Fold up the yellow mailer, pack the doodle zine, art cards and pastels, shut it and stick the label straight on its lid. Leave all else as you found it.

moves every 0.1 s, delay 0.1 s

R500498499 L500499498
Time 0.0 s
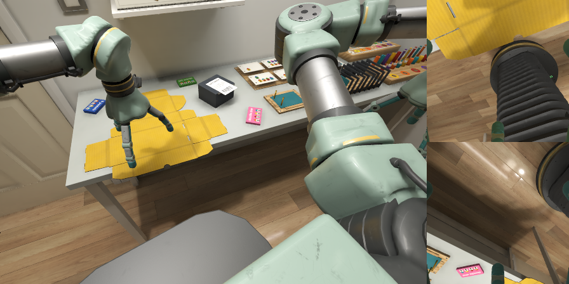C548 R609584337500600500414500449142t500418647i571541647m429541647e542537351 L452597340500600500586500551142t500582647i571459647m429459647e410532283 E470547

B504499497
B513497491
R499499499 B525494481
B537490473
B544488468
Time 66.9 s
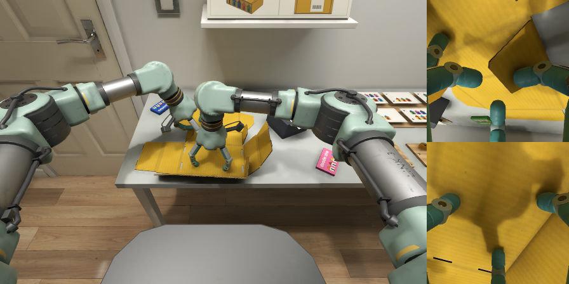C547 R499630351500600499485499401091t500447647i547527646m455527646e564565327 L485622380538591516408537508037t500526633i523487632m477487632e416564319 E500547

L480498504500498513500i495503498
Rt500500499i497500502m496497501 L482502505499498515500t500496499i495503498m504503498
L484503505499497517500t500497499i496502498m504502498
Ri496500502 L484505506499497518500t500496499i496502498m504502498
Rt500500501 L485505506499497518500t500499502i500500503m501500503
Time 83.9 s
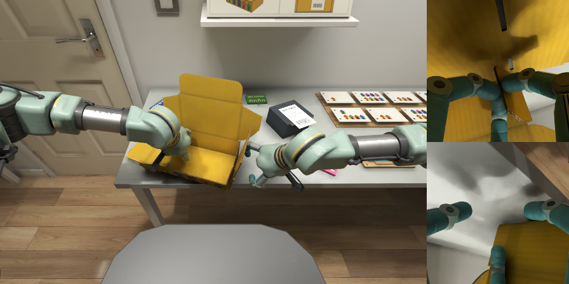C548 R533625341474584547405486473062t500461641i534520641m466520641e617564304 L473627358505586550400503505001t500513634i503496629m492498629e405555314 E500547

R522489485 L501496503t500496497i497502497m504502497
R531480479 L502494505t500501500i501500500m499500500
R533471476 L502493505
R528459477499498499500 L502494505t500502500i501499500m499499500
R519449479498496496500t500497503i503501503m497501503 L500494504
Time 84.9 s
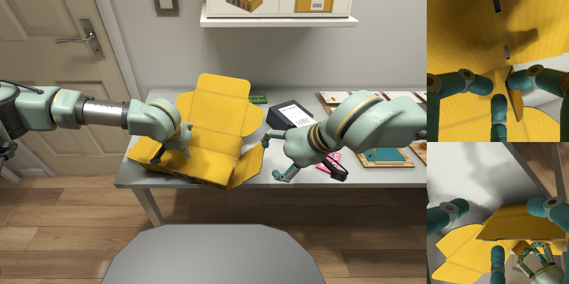C548 R542601332478589540408494461072t500456646i538522646m462522646e624543297 L474624361505586550400503505019t500521633i512491630m485492631e405554314 E500547

R434477513488475483500t500497500i503501500m497502500 L499494502t500502500
R430496514488474484500t500497500i503502500m497502500 L498489500t500503500i505497501m496497501
R429511515487474485500t500496500i503502500m497502500 L497483498499501500500i503498500m497498500
R431524514487473487500i503502500m497502500 L494474498497505501500t500503500i503498500m497498500
R435532514487473489500t500496500i503502500m497502500 L492466498494511503500i503499500
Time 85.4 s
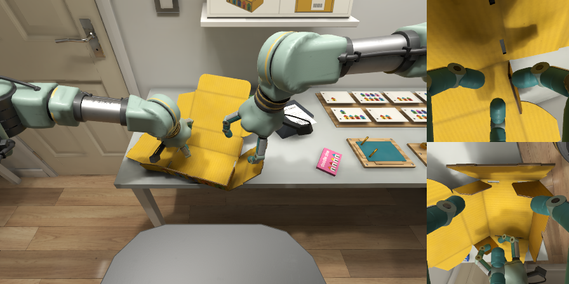C548 R519593336489597521425505434081t500451647i542524646m458524647e595529315 L474621362505587550400504505033t500525633i521488633m479488633e405552314 E500547

R439537513487474490500i503502500m497502500 L489462502490518505500t500503500i503498500m497499500
R446537511487476492500 L488462506488523506500i502499500m498499500
R461528507491483494500t500499500 L491471506489520505500
R478517504 L495482504
hold
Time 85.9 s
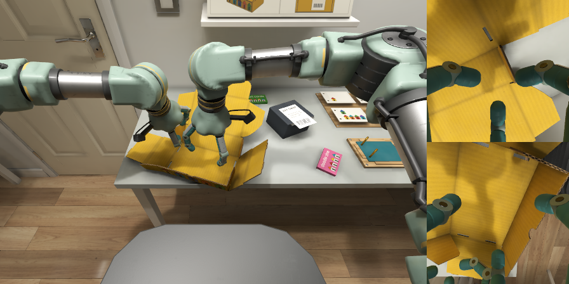C548 R497606340499600501451501413089t500448647i545526646m455526647e566538325 L470609363509592538403500524040t500528633i524486633m476486633e402543311 E500547

hold
R501499499
hold
R500501499 L500499500
R500514499 L499500504499500500500
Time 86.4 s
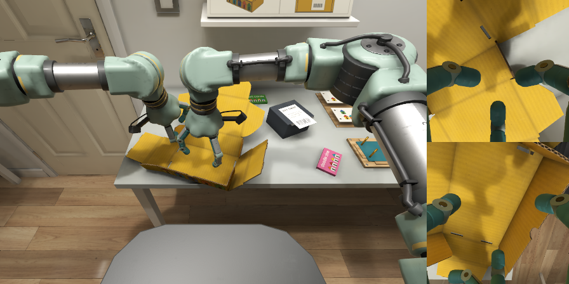C548 R495608341500600500454500411089t500447647i545526646m455526647e563540326 L469607363511593535405500530041t500528633i524486633m475486633e401542310 E500547

R500529500 L498500508498500500500
R500540500 L498501512497500501500
R500544500500499500500 L497501514497500501500
R500542499 L498501510
R500539499
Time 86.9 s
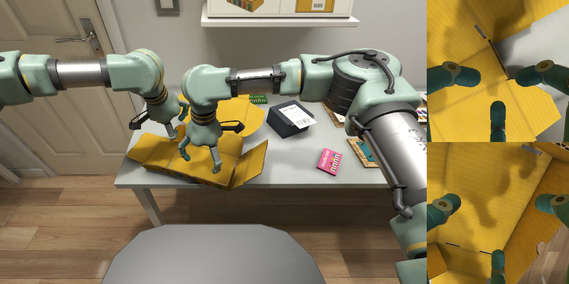C548 R495618341500600500454500411089t500447647i545526646m455526647e562547326 L469608366510594532405500530041t500528633i524486633m475486633e403542311 E500547

R500533498
R501528499 L501499499500499500500
R504519501500498500500 L501499499500497500500
R507510503500495500500 L502499498500494501500
R511507505500491500500 L502499497500491501500
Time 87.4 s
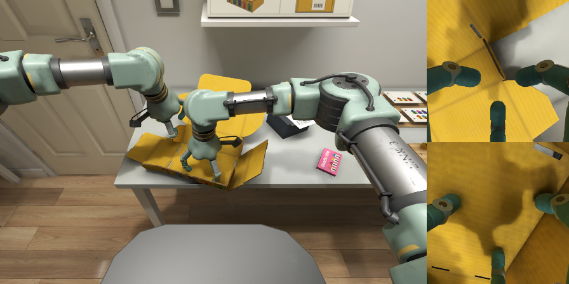C548 R494630341500600500455500411089t500447647i546527646m455526646e562557327 L468608368510594531404500529041t500528633i524486633m475486633e404543312 E500547

R515507508500488499500i501498501 L503499497500489501500
R518507510500486499500t500498500 L504499497500487500500
R520507511501485499500 L506499496500486500500
R521507511501485500500t500496501i502495502m504497501 L506499495500485500500
R520507511501485500500m505497501 L507499495500486500500
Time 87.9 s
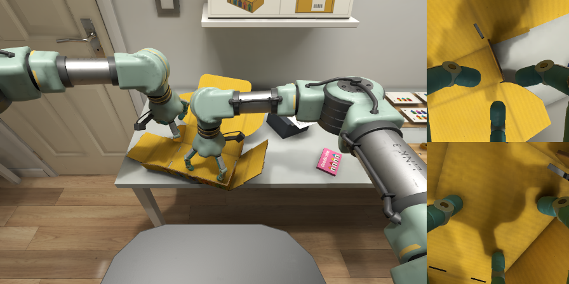C548 R498630344500600499467499405091t500450646i544530646m451529646e565559327 L469608367505595532401500516041t500528633i524486633m475486633e406541313 E500547

R519507511501487500500t500496501m505496501 L506499495500487500500
R517508510501488499500t500496500m505497500 L505499496500489500500
R513513507t500496500i505493501 L504499497500492500500
R510518504i505493501m505497500
R507519501i505493501
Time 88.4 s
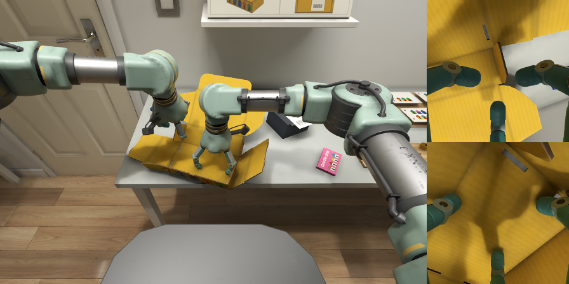C548 R502630348500600499483499401089t500448647i544529646m454526646e569560327 L470609366500594533400500499041t500528633i524486633m475486633e410538315 E500547

Rt500496500i504493501
R506519501500499500500
Rt500496500m504499502
Ri501495502
Rt500495500i500495502
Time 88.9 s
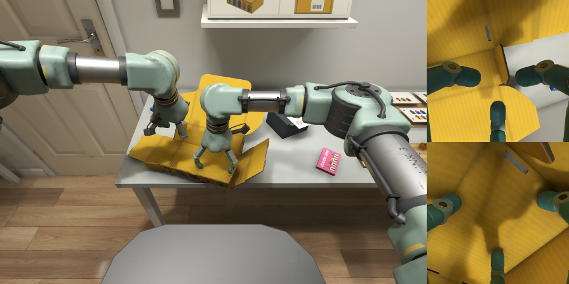C547 R503630349500600500484499401091t500448646i549526646m454526646e569561327 L471608366499594533400500497041t500528633i524486633m475486633e410538316 E500547

Ri499495502
R505517500
R505510499t500494501i497495503
R504501498501501499500t500491501i499497503m502499502
R504498496501506499500t500490501m501500502
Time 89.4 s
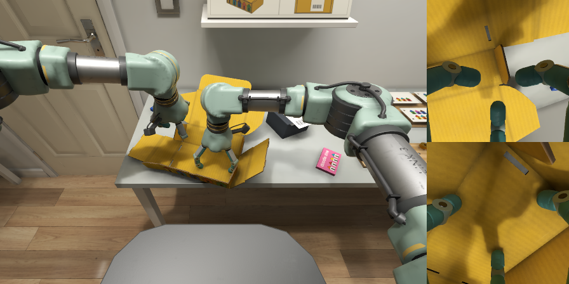C547 R503630349500600499485499401091t500448646i549525646m454526647e569561327 L471609366499594533400500498041t500528633i524486633m475486633e410538316 E500547

R505497495502512500500t500488500i501500502m499502501
R507497494502521500500t500487500i502502501m497503501
R508498494502528500500t500485499i505504500m494505500
R508498494501533500500t500488498i506506499m494504499
R508499494500535500500t500491498i507507499m494504499
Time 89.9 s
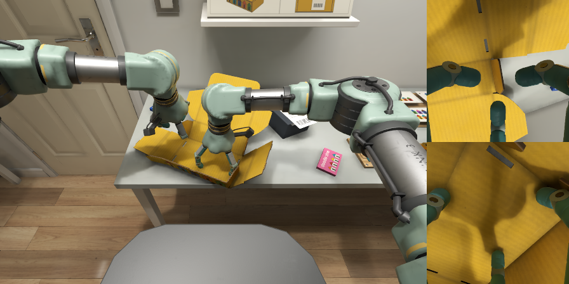C548 R504629346500600500465500406105t500434647i552525648m450529648e570558326 L471608365499595533400500498041t500528633i524486633m475486633e410537314 E500547

R508498495500536500500i506507499
R509498495500534500500t500499500i502505499m497501499
R509499499500523500500t500505501i499502499
R509499502500510500500t500508501
R510499507500498500500
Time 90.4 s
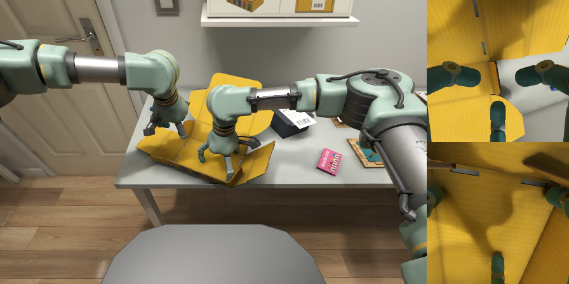C548 R507629345500600500430500428115t500431646i556532647m445531647e573554325 L471608365499595533400500498041t500529633i524486633m475486633e410537314 E500547

R511499510500491500500
R512499512500487500500t500502500
R513499513500486500500
R513499513500485500500t500503501i494496501m507496501
R512499513500486500500t500509501i486492500m514492500
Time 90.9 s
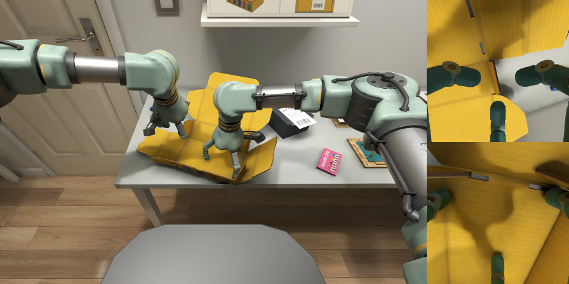C548 R511629349500600500439500421111t500437646i555532647m445531647e575555325 L471608365499595533400500498041t500528633i524486633m475486633e410537314 E500547

R510499512500487500500t500511501i484491500m516491500
R508499509500489500500t500499499i503502499m497502499
R501498504501491500500t500494499
R493497497501493500500t500496500i507504500m492505500
R485497493501491500500i502501500
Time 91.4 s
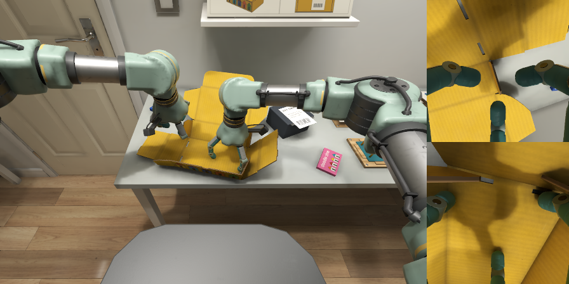C548 R514629353500600500452500412100t500441646i550529647m451528647e577557324 L471609365499595533400500498041t500528633i524486633m475486633e410537314 E500547

R480497490500487500500t500505500i497498500m503499500
R477498489500482500500t500509500i491495500m510494500
R476499488500479500500t500504500i498499500m502499500
R478502489500479500500t500505500i493496500m507496500
R480505490500481500500t500516498i480488497m520488497
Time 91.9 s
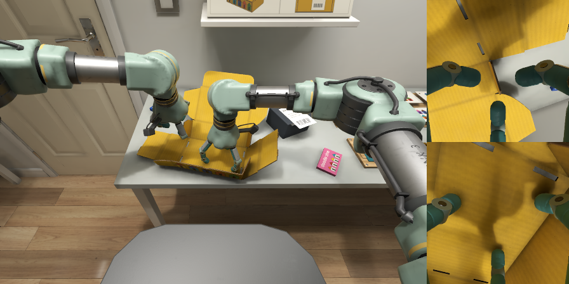C548 R507629350500600500469500405089t500447647i546526647m455526647e572558325 L471609365499595533400500498041t500528633i524486633m475486633e410537314 E500547

R486513493500486501500t500498500i498499500m502499500
R491519495500491501500t500495500i506504500m493504500
R496519497i512508501m486509501
Rt500495500i512508501m486508501
Ri513509502m485509501
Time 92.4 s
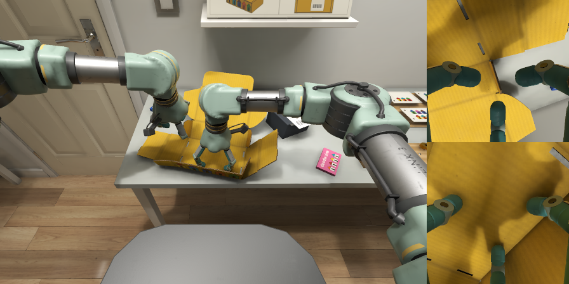C548 R502630349500600501485501401076t500449646i539521645m462522645e568561327 L471608365499594533400500498041t500528633i524486633m475486633e410537315 E500547

Ri514510502m485509501
Rt500497500i515511502m485508501
Ri516512502m485507501
Ri517513502
Rt500497501i518514502m488505502
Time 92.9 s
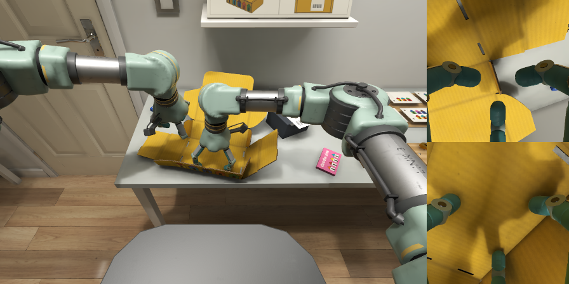C548 R501630350499600500485500401086t500447646i540522644m453528645e567561327 L471609366499594533400500498041t500528633i524486633m475486633e410538315 E500547

Ri519515502
R502519495500500499500i519515502m493503502 L502501505499504500500
Ri517514501m496501501 L507504517499511500500
R503519495t500504500i498501502m504497501 L512509528499517500500
Rt500517498i479489498m521487499 L514514533499519500500
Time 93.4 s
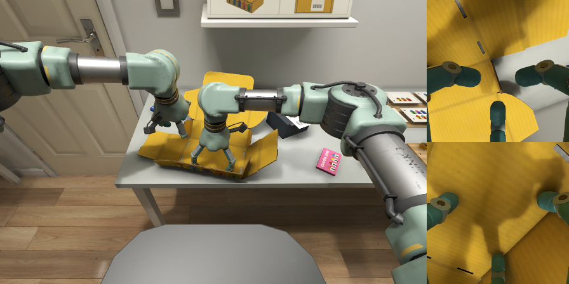C548 R501630350500600499486499401100t500445647i549528646m447531647e567561327 L472609368501595532400500503041t500529633i524486633m475486633e410539316 E500547

Rt500531494i461478490m538478493 L513520531499517501500
Rt500540490i449472481m551471484 L510527525500512500500
Rt500524494i465481488m543476486 L506527518t500497499i498501499m502501499
Rt500501501i498499501m519490496 L504520510t500493497i493504496m507504496
Rt500470509i529517510m477514507 Lt500497499i497502499m503501499
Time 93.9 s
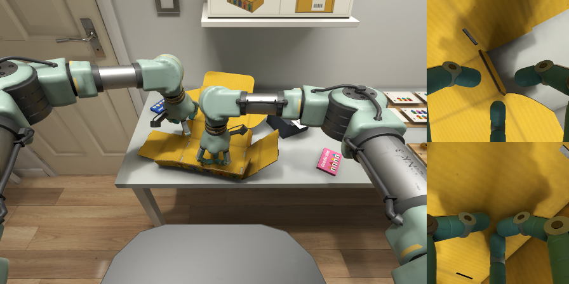C548 R502632349499600501486501401006t500484635i506503633m490505635e568562326 L475618378507595530402500521038t500527632i523486632m476486632e416548318 E500547

Rt500476501i523513501m479513501 Lt500494498i493504497m508504497
Rt500470506i529517509m472516509 Lt500501502i501499502m499499502
Rt500465507i534520508m468519508 Lt500496498i493504497m507504497
Rt500466508i535520509m466519509 Lt500501501i501499502m498499502
Rt500472503i538521504m463520504 Lt500496499i495503498m506504498
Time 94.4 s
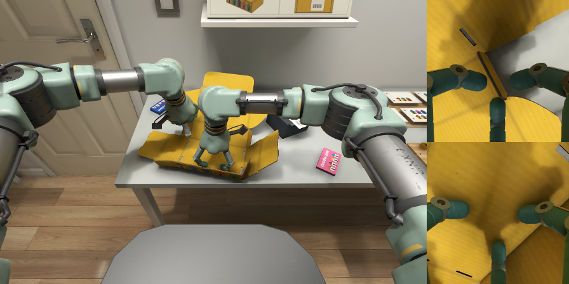C548 R501631349499600501485501401063t500453643i530518642m469519642e568562327 L476619379507595531402500521024t500521631i517490630m483490630e416550319 E500547

Ri535520501m467518501 Lt500500502i501500503m499500503
Rt500499499i533518499m470516499 Lt500497500i496502499m504502499
Rt500512501 Lt500491496i489506494m510506494
Rt500514502m488506498 Lt500500501i501499501m499499501
Rt500511502i517509499m494502500 Lt500501501i502499502m498499502
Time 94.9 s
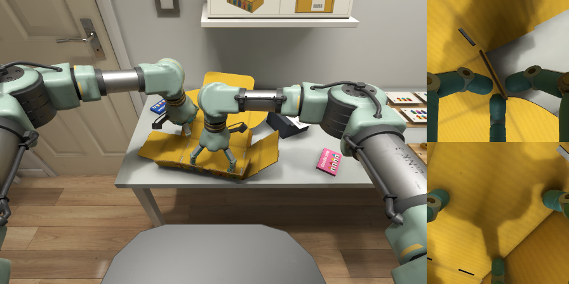C548 R501630349500600499485499401115t500438645i556532645m440535645e567561327 L476619379507595531402500521010t500515629i510494628m490494628e416551319 E500547

Rt500510502i506503500m498500501 Lt500499501i499501501m501501501
Rt500511502i496497502m501498501 Lt500500501i501500501m500500501
Rt500513501i491494503m505497502 L500500500t500496499i495503498m505503498
Rt500514501i486492504m508495502 Lt500500501i501499502m499499502
Rt500517500i482489503m511493502 Lt500494498i494503497m506503497
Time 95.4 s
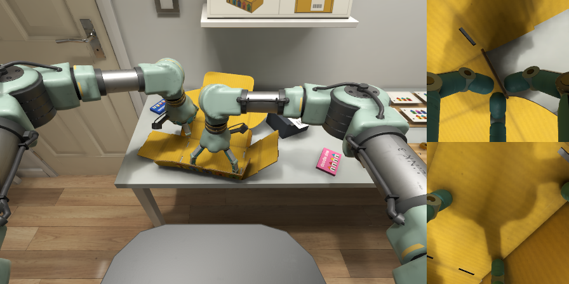C548 R501630350499600502486502401124t500439646i568539644m439535645e568561327 L476619379507595531402500521011t500515631i511494630m489494630e416550319 E500547

Rt500518500i478487503m514491502 Lt500499501i501499502m499499502
Rt500520499i474485503m517490502 Lt500497499i496502498m504502498
Rt500520499i473485503m520489502 Lt500491494i489507492m511508491
Rt500518498i472485501m521488501 Lt500484488i480512482m520512481
Rt500514498i472485501m522489501 Lt500483486i481512481m519513480
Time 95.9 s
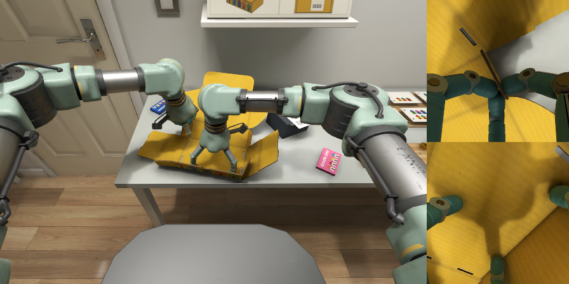C548 R501630349499600501486501401103t500452646i558532645m443531646e568561327 L476619379507595531402500521003t500512631i506496629m494495629e416551320 E500547

Ri473486500m521490500 L500499500t500482486i480512481m520513480
Rt500504499i475488500m521491500 Lt500482486i480513481
Rt500499500i477489500m519492501 Lt500482486i480513480
Rt500497501m517493501 Lt500482485m520514479
Rt500494501i484494501
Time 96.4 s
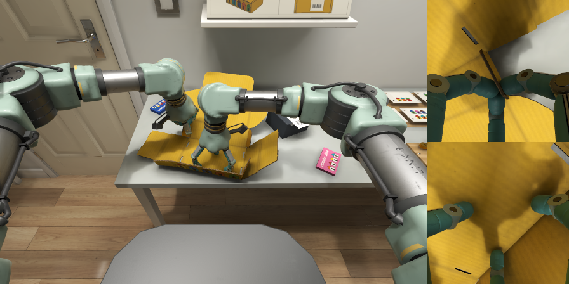C547 R501630349499600498485498401074t500462644i541522645m456524645e567561327 L476619379507595531402501521001t500510631i506495629m494495630e416551320 E500547

Rt500492502i489496502m512496502
Rt500490502i493499503
Rt500489502i498501503m507498502
Rt500489501i501503503m505499502
Rt500490501i504505503m503500502
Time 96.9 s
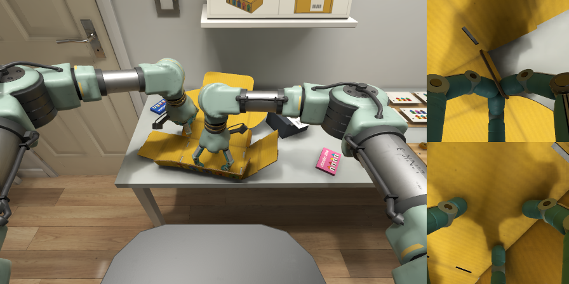C547 R501630349499600499486499401070t500453646i533519645m462523646e567561327 L476619379508595531402501521001t500510631i506495629m494495630e416551320 E500547

Rt500491500i506506503m501500501
Rt500494500i509507503m499501501
Ri511508503m497501502
Ri514509503m496501502
Rt500500501i517510503m494501502
Ri519511503m492501502
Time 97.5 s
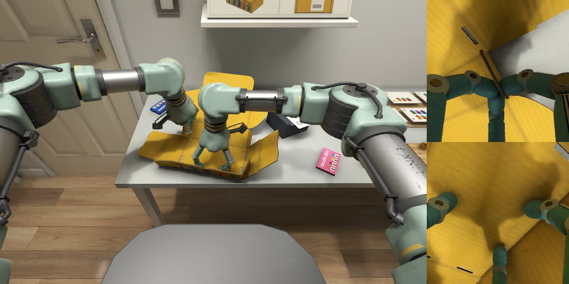C548 R501630349499600499486499401078t500444646i534521645m462525646e567561327 L476619379508595531402501521001t500510631i506495629m494495630e416551320 E500547

Rt500501501i522512502m490501502
Rt500502500i524513502m489501502
Rt500502500i527514501m487502502
Rt500502500i529514501m485502502
Rt500502500i532515500m483502502
Rt500503500i530515499m482502501
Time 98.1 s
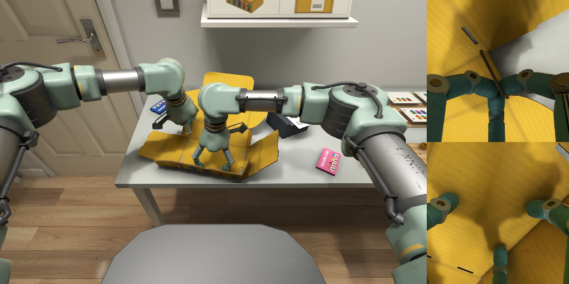C548 R501630349499600500486500401081t500445647i537523646m462526646e567561327 L476619379508595531402501521001t500510631i506495629m494495630e416551320 E500547

Ri527513499m484502501
Rm486501500 L499501496502500501500i480514479
L499502487505500500500
Ri510505499 L499505478508500499500
Ri501500500m492500501 L498509471511500498500
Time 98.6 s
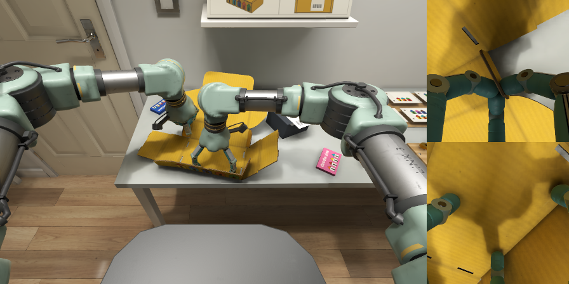C548 R501630349499600500486500401105t500447646i563536646m451527646e567561327 L476619378507594532402500521001t500511631i506495629m494495630e415550319 E500547

Rt500502501i494496501m495500502 L497513469512500498500
Ri490494502m498500502 L496516470512500497500
Rt500503501i486492502m500499502 L497516475510500497500
Rt500504501i482490502m503499502
Rt500506500i478488502m505498502 Lt500482484i480513478m521513478
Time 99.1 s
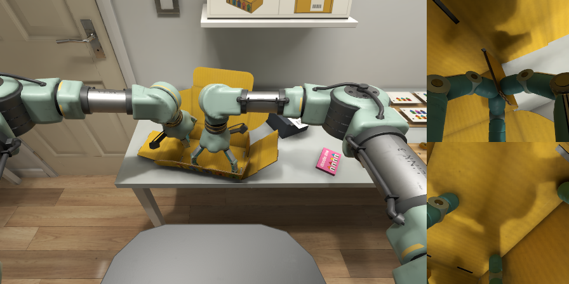C547 R501630349498600501486501401112t500445646i566537645m445528646e568562327 L476622369510588546402500522001t500511631i505496630m494495630e407554316 E500547

Ri477488501m507498502
Rt500507500i476487501m509498502
Rt500508500i476487501m511497502
Rt500509500i477487501m512497502
R503513497t500509500i479489501m514496502 L499503497
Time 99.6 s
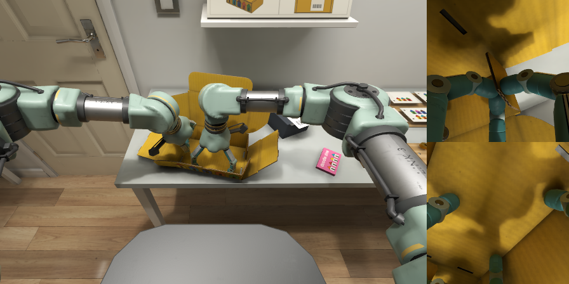C548 R501630349499600501486500401101t500446646i552530645m445528646e568561327 L476623367511586549402500522001t500511631i505496630m494495630e405555315 E500547

R504500497i481490501m516496502 L499503496
R506489497t500508500m518496501 L499504496500499500500
R508481497t500505499m519496500
R511473497t500497500i502501501m515496499
R512470496t500492500i512506501m499500499
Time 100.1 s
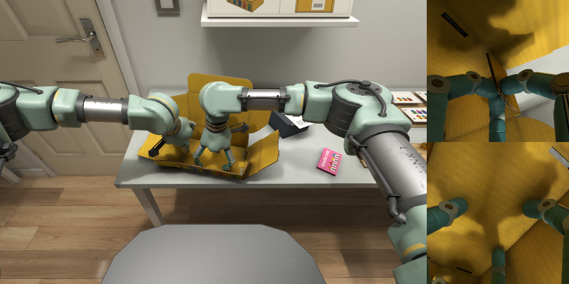C548 R502628348500600499485499401070t500456646i532519646m459526648e569559326 L476624365511586549402500521001t500511631i505496630m494495630e405555314 E500547

R514469495t500499501i507504501m498498500
R516465492500502500500m497499500
R521459489501506500500t500503501i501501500m498499500
R526452484502514501500
R533450480504523502500t500498500i503501500m497501500
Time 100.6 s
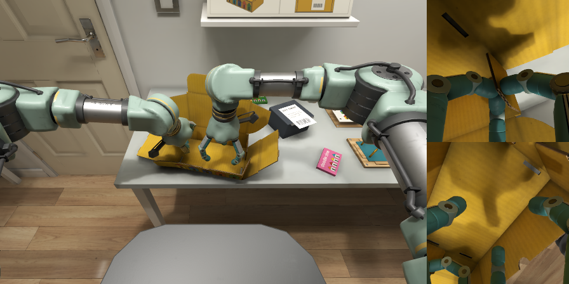C548 R507617346500600500484500401076t500454647i539523647m461523647e574550325 L476624365511586550402500521001t500511631i505496630m494495630e405555313 E500547

R540452477505530503500
R547457476505535503500t500497500i503502500m497502500
R552463476505538504500t500498500
R556469476505539505500t500497500i503502500m498502500
R559475476505539506500m498501500
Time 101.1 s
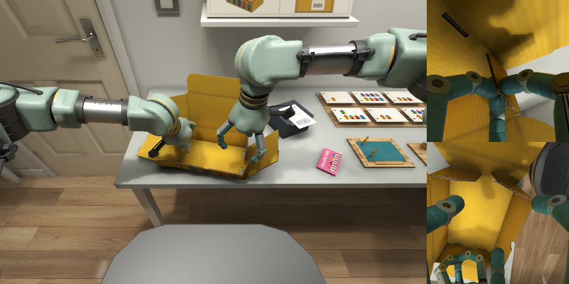C548 R522599339498600507449505414083t500451647i543525647m457525647e591533318 L476624365511586550402500521001t500511631i505496630m494495630e405555314 E500547

R561482476505539507500t500497500i503501500m497502500
R562489477505539507500m498501500
R562499477505539508500t500497500i502501500m497501500
R559510478504538508500m498501500
R551523479504537509500t500497500i502502500m497502500
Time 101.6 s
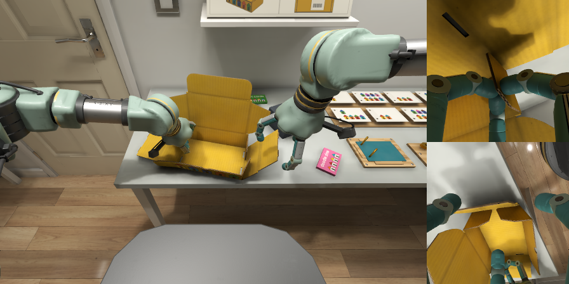C548 R545593332494599516413503450090t500447647i546526647m454526647e615528301 L475624365511586550402500521001t500511631i505496630m494495630e405555314 E500547

R539536483504534508500
R524545487503528507500
R511549492502519505500
R502543496501511503500
R499529498
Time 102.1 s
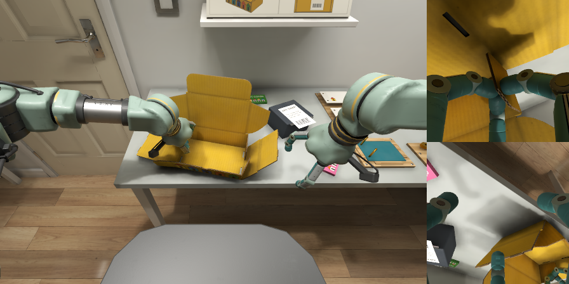C548 R560606327492597523401495490095t500444647i548528647m452528647e629538289 L475624366511586550402500521001t500511631i505496630m494496630e404555314 E500547

hold
hold
hold
hold
R484494502
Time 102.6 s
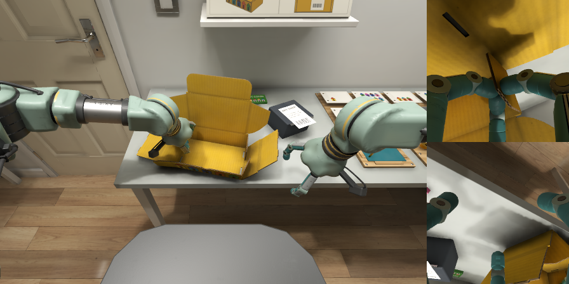C548 R560613326492597524400493494095t500444647i548528647m452528647e629543290 L475624365511586550402500521001t500511631i505496630m494495630e405555314 E500547

R470490506501500500500t500499500i501500500
R457485509502500500500
R453483510503500501500i502501500m499500500
R453483510504500501500
R454486509505500502500t500498500m498501500
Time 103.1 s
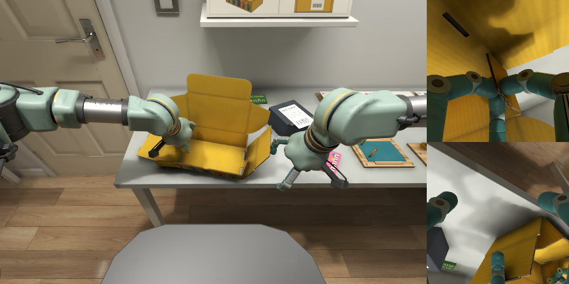C548 R548610329492596526400493494097t500444647i549528647m451528647e622539298 L475624365511586550402500521001t500511631i505496630m494495630e405555314 E500547

R457492508507500502500
R460497507508500503500
R471499505507500503500i501500499
R483500502
Rm499501500
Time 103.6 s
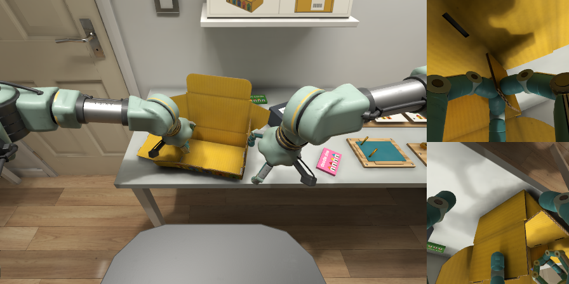C548 R534607332489594534401491493099t500442647i550529647m450528647e609535309 L476624365511586550402500521001t500511631i505496630m494495630e405555314 E500547

Rm499502499
hold
hold
R493504501506500501500t500498500i502501501m498503500 L499503497
R487509502511500502500i502501500
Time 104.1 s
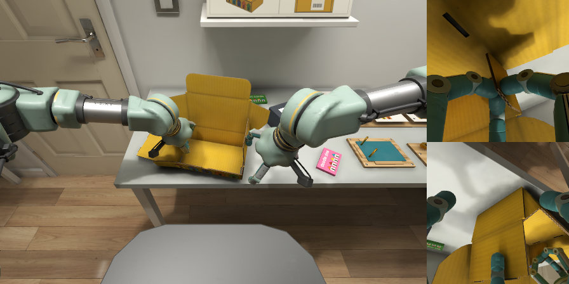C548 R533607332488593535401490493100t500442647i550529646m449529646e608536309 L475624365511586550402500521001t500511631i505496630m494496630e405555314 E500547

R482514503515500504500i501501500m497503500 L499504497
R480516503515500504500t500502499i499500500m501500500 L498504497
R482514504513500504500i498499500m500501500 L498505497
R485510504510499503500t500504500i496498500m503499500
R489506504507499502500t500508500i489494500m511495500 L498506497
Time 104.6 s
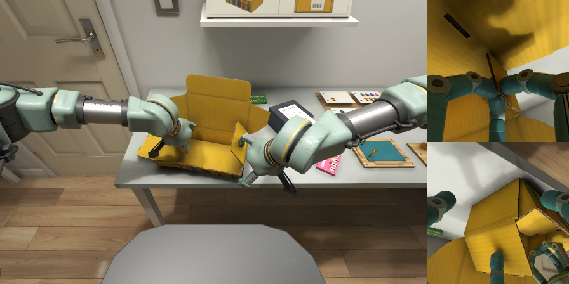C548 R527612334484585550401487492100t500442646i551529647m450527646e603542314 L475624365511586550402500521001t500511631i505496630m494495630e404556314 E500547

R492503503505499502500t500518499i477487498m523489498 L498506497
R494502503503500501500t500529495i465480491m537482491 L498506497
R495501503503500501500t500527494i467481489m536483489 L498506497
R496501503t500489501i514508501m487511502 L499507497
R496501503503500500500t500483504i525514506m474519507 L498508496
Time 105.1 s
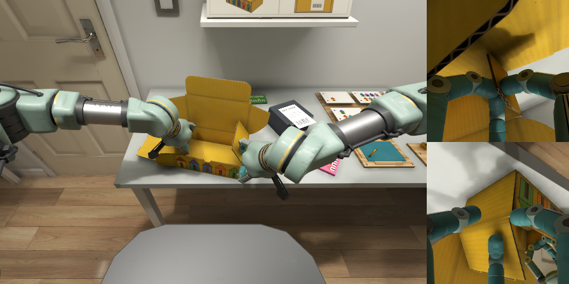C548 R524613335482581555402484490027t500473642i518510640m484506639e601547316 L475625365511586550402500521001t500510631i505496630m494495630e404556314 E500547

R495501504t500483503i527516505m466525507
R494502504502500500500t500498501i506504501m476520503
R493502505i497499500m485516501
R493503505499500499500t500504498i497498500m499505500 L500507496
R493503505497500499500i496497499m508497500
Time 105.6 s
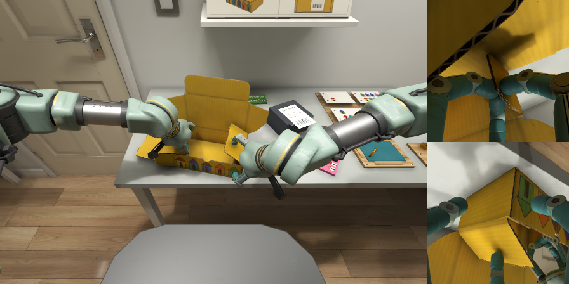C548 R522614337481580558402484490085t500455647i541524647m448530647e599548317 L475625365511586550402500521001t500511631i505496630m494496630e404556314 E500547

R492504505495499498500t500504495i496497497m509495500
R492504505494499498500i496498497m510494500
R492505504493500498500m510494500
Ri500501501m511495498
Rm511495495
